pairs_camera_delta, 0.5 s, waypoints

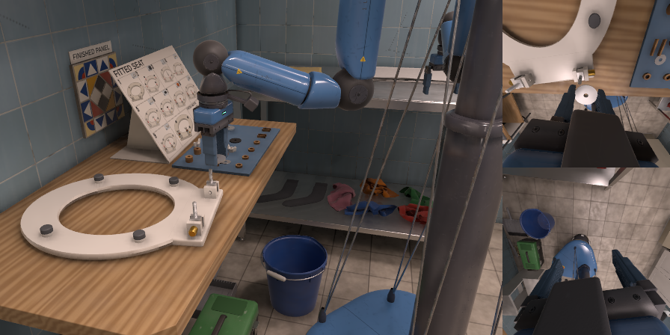R 663 -270 1497, 2 91 42, 100 -1 -1, 94. L -81 -27 994, 2 90 43, 42 -39 82, 40. Base. Camera 509, -2 -91 -42

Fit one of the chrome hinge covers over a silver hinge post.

R: position x=+0 y=+0 z=+0 | L: position x=-27 y=+66 z=-126 rotation rx=-0.5 ry=+0.0 rz=+0.0 grip=-9 | base forward=+0 left=+0 turn_left=+0.0
